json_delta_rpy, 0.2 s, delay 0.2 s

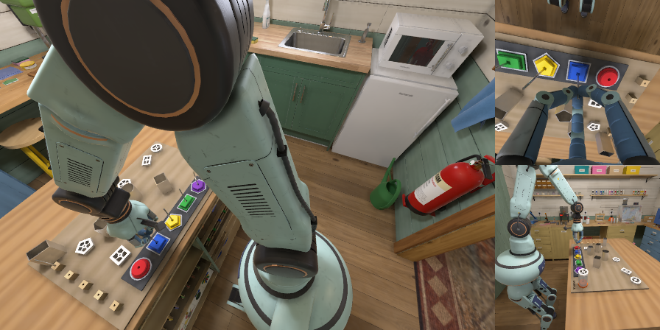R 342 88 120, 1 0 -100, 35 94 0, 0, tips 0 -7 146, 8 5 147, -7 4 147. Base. Camera 2 141 669, 24 -57 -78, -92 -39 0

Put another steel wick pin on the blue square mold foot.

{"arm": {"position": {"x": 0.1, "y": 0.0, "z": -4.7}}}
